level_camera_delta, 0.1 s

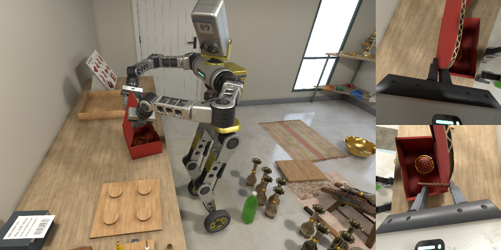R -294 541 1028, -1 79 -62, -88 -30 -36, 51. L -229 525 835, -44 79 43, 88 30 36, 5. Base. Camera 706, 2 53 85, 100 -3 0

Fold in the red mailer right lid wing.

R518514506490500523499 L521510508491500523495
